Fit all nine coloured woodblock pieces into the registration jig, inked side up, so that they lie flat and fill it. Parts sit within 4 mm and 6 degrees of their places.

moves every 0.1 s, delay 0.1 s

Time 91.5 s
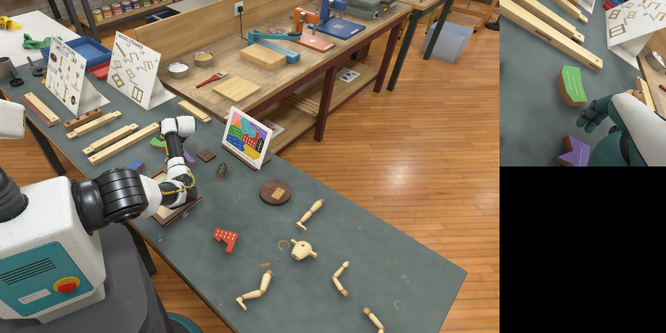C545 R422743514499600501444499583050t515514624i523579626m507579626r490540567l478539560e445698415

R500513498t500505500i500494500m500494500
R500505498t500504500i500494500m500494500
Rt500504500i500494500m500494500
Rt500504500i500494500m500494500
Rt500504500i500494500m500499500
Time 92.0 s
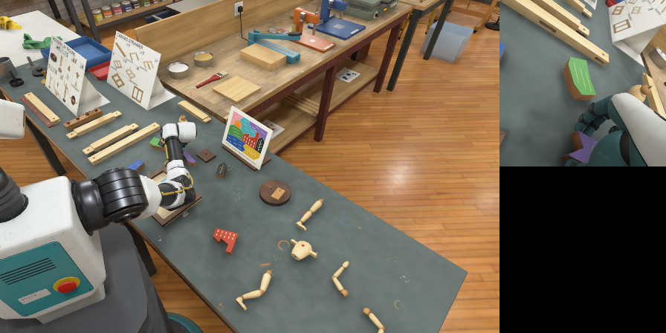C545 R422748513499600501444498583034t515521624i523569626m507570626r490540567l478539560e444699414

Rt500499500i500494500m500500499
Rt500505499i500497499m500496498r500500499l500500499
Rt501513498i499495498m499492498r500500497l501500498
Rt502521495i499493497m499490497l501500497
Rt502521495i499492497r500500497
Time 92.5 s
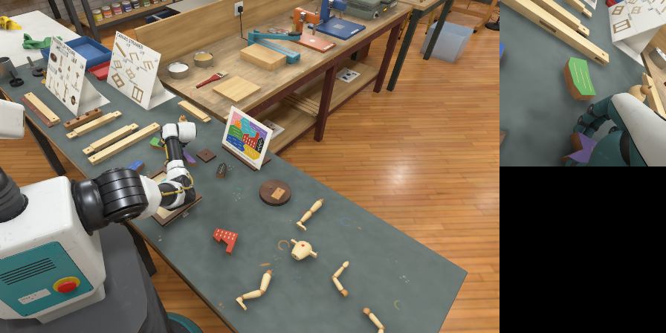C545 R422748513499600501444498583031t515521625i523566625m506568625r490540565l479539559e444699414

Ri499490498m500490497r500500497l501500497
R499497499r500500497
R499490499r500500497l501500498
R499480498t501520495i499490497r500500497l500500498
R498466494501499499500
